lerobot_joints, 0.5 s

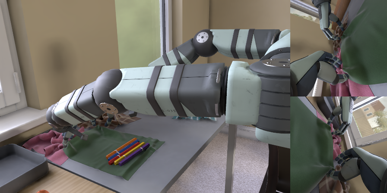R joints 96 2 34 52 2 2 -64, 720 -26 785, 39 -5 -92, 67 70 25, 32, tips 13 17 104, 17 62 106, 4 62 105, -11 62 102. L joints 90 13 35 39 -11 -24 -83, 731 127 781, 39 0 -92, -45 87 -19, 32, tips 13 -17 105, 18 -62 105, 3 -62 105, -10 -61 102. Torso joints 646. Base. Camera 13 657 1223, 55 -77 -33, -82 -57 -4
{"right_j1.pos": 96.1, "right_j2.pos": 1.9, "right_j3.pos": 33.9, "right_j4.pos": 52.3, "right_j5.pos": 1.6, "right_j6.pos": 1.9, "right_j7.pos": -63.9, "right_grip.pos": 40, "right_thumb_x.pos": 12.5, "right_thumb_y.pos": 16.8, "right_thumb_z.pos": 104.1, "right_index_x.pos": 17.3, "right_index_y.pos": 62.0, "right_index_z.pos": 105.5, "right_middle_x.pos": 3.7, "right_middle_y.pos": 61.8, "right_middle_z.pos": 105.1, "right_ring_x.pos": -10.6, "right_ring_y.pos": 61.8, "right_ring_z.pos": 102.4, "left_j1.pos": 90.1, "left_j2.pos": 13.0, "left_j3.pos": 35.1, "left_j4.pos": 38.8, "left_j5.pos": -10.7, "left_j6.pos": -23.7, "left_j7.pos": -83.0, "left_grip.pos": 40, "left_thumb_x.pos": 12.6, "left_thumb_y.pos": -16.9, "left_thumb_z.pos": 104.7, "left_index_x.pos": 17.7, "left_index_y.pos": -61.9, "left_index_z.pos": 104.9, "left_middle_x.pos": 3.1, "left_middle_y.pos": -61.7, "left_middle_z.pos": 105.3, "left_ring_x.pos": -10.3, "left_ring_y.pos": -60.6, "left_ring_z.pos": 102.3, "t1.pos": 646.4, "forward.pos": 0.0, "left.pos": 0.0, "turn_left.pos": 0.0}

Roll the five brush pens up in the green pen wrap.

{"right_j1.pos": 98.9, "right_j2.pos": 3.0, "right_j3.pos": 34.1, "right_j4.pos": 54.4, "right_j5.pos": 1.8, "right_j6.pos": -0.6, "right_j7.pos": -63.4, "right_grip.pos": 44, "right_thumb_x.pos": 12.5, "right_thumb_y.pos": 14.9, "right_thumb_z.pos": 104.5, "right_index_x.pos": 17.4, "right_index_y.pos": 63.7, "right_index_z.pos": 105.4, "right_middle_x.pos": 3.6, "right_middle_y.pos": 63.8, "right_middle_z.pos": 105.1, "right_ring_x.pos": -10.6, "right_ring_y.pos": 63.4, "right_ring_z.pos": 102.4, "left_j1.pos": 92.7, "left_j2.pos": 14.1, "left_j3.pos": 35.1, "left_j4.pos": 40.8, "left_j5.pos": -10.5, "left_j6.pos": -26.1, "left_j7.pos": -81.8, "left_grip.pos": 45, "left_thumb_x.pos": 12.6, "left_thumb_y.pos": -14.7, "left_thumb_z.pos": 104.7, "left_index_x.pos": 17.7, "left_index_y.pos": -63.9, "left_index_z.pos": 105.9, "left_middle_x.pos": 3.1, "left_middle_y.pos": -63.7, "left_middle_z.pos": 105.3, "left_ring_x.pos": -10.5, "left_ring_y.pos": -63.2, "left_ring_z.pos": 102.3, "t1.pos": 646.5, "forward.pos": 0.0, "left.pos": 0.0, "turn_left.pos": 0.0}
